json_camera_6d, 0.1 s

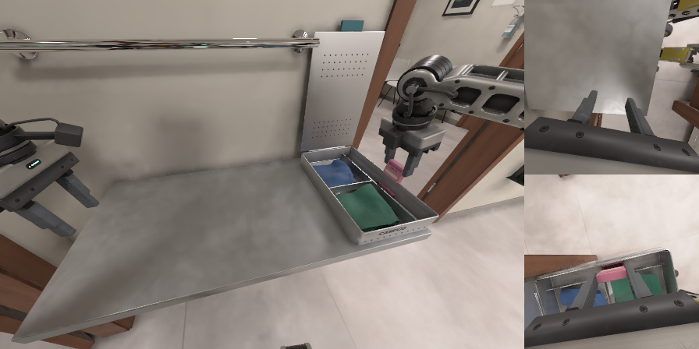R 351 -25 450, 29 70 65, 21 61 -76, 49. L -326 71 308, 11 77 63, 9 63 -77, 51. Base. Head -6 39. Camera 371, 0 -78 -63
{"right": {"position": [0.351, -0.025, 0.450], "rotation": [0.933, -0.359, -0.030, 0.212, 0.613, -0.761], "gripper": 0.049}, "left": {"position": [-0.326, 0.071, 0.308], "rotation": [0.989, -0.146, -0.003, 0.090, 0.627, -0.774], "gripper": 0.051}, "base": [0.000, 0.000, 0.000], "head": [-0.100, 0.681]}

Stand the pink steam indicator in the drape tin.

{"right": {"position": [0.351, -0.024, 0.452], "rotation": [0.932, -0.361, -0.030, 0.213, 0.614, -0.760], "gripper": 0.047}, "left": {"position": [-0.326, 0.071, 0.308], "rotation": [0.989, -0.146, -0.003, 0.090, 0.627, -0.774], "gripper": 0.051}, "base": [0.000, 0.000, 0.000], "head": [-0.101, 0.681]}
